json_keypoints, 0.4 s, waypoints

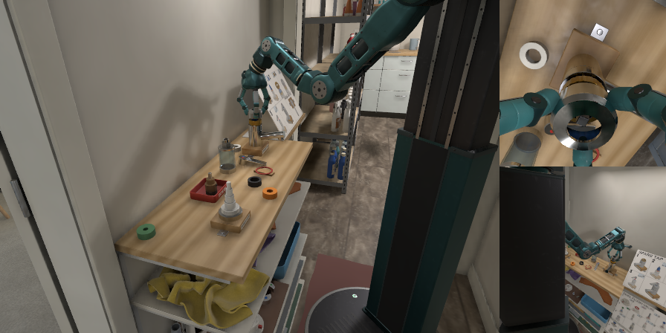R 234 -511 1058, 0 0 -100, -63 78 0, 48, tips 0 -31 151, 28 16 152, -28 16 152. Base. Camera 756 523 1381, -39 -82 -43, -90 44 -3
{"arm": {"points": [233.8, -511.5, 1177.5, 255.1, -537.7, 1057.5, 212.7, -485.0, 1057.5], "thumb": [0.0, -30.7, 151.2], "index": [28.4, 16.4, 151.6], "middle": [-28.5, 16.4, 151.7]}, "base": [0.0, 0.0, 0.000]}

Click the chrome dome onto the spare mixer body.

{"arm": {"points": [233.8, -512.0, 1158.9, 250.5, -532.7, 1039.0, 217.4, -491.5, 1038.9], "thumb": [0.0, -6.2, 140.3], "index": [-3.6, -2.0, 133.6], "middle": [3.6, -2.0, 133.6]}}
